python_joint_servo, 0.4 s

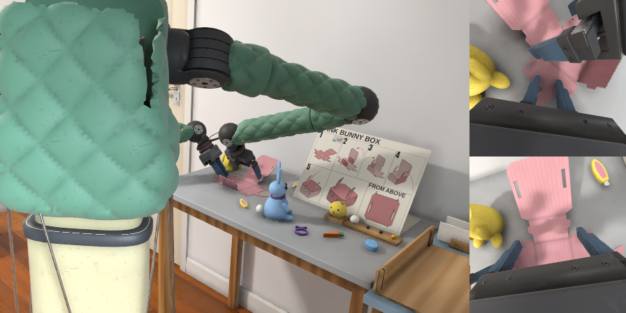R joints 61 63 -96 119 -152 81 113, 657 -393 47, 42 -37 -83, -67 -75 -1, 110. L joints 50 7 -75 79 -104 61 -47, 682 -300 17, -18 -59 -79, -96 29 0, 30. Torso joints 784. Camera -1146 -321 707, 95 -1 -32, 1 -100 6
right.servo_j([1.066, 1.092, -1.671, 2.071, -2.657, 1.405, 1.969])
right.gripper.move(0.110)
left.servo_j([0.874, 0.125, -1.315, 1.383, -1.810, 1.069, -0.821])
left.gripper.move(0.030)
torso.move(0.784)

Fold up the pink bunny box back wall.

right.servo_j([1.107, 1.165, -1.721, 2.084, -2.682, 1.231, 1.777])
left.servo_j([0.873, 0.123, -1.319, 1.379, -1.817, 1.069, -0.816])
torso.move(0.782)
